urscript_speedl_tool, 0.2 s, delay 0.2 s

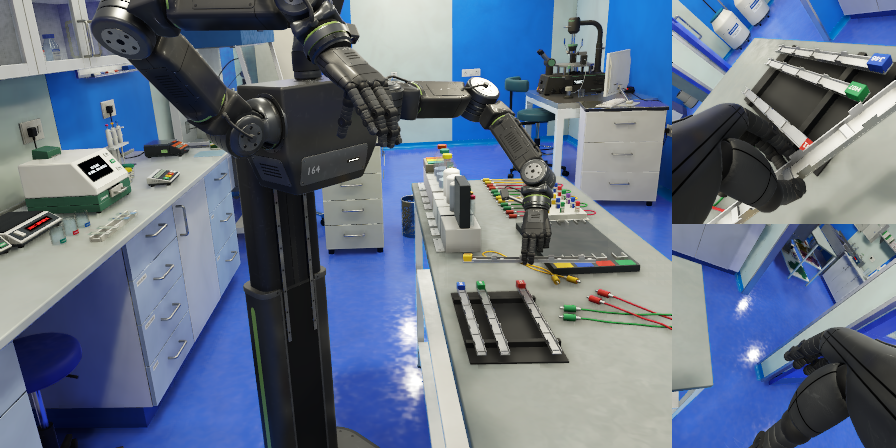R 33 131 761, 0 100 0, 67 0 -74, 81, tips 13 -10 103, 18 89 104, 3 90 105, -11 90 102, -24 88 86. L 424 535 1248, -1 100 -1, 32 1 95, 14, tips 13 -26 104, 20 -52 105, 6 -52 105, -8 -35 47, -18 -35 43. Base. Camera 614, -2 32 95, 100 6 0

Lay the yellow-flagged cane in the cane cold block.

speedl(in_tool([0.000, 0.000, 0.000, 0.00, 0.00, 0.00]), a=5) # right
rq_move(0) # right
set_thumb([0.000, 0.000, 0.000]) # right
set_index([0.000, 0.000, 0.000]) # right
set_middle([0.000, 0.000, 0.000]) # right
set_ring([0.000, 0.000, 0.000]) # right
set_little([0.000, 0.000, 0.000]) # right
speedl(in_tool([-0.041, 0.103, -0.004, 0.01, -0.03, -0.74]), a=5) # left
rq_move(254) # left
set_thumb([0.000, 0.000, 0.000]) # left
set_index([0.000, 0.000, 0.000]) # left
set_middle([0.000, 0.000, 0.000]) # left
set_ring([0.000, 0.000, 0.000]) # left
set_little([0.000, 0.000, 0.000]) # left
set_base([0.000, 0.000, 0.00])
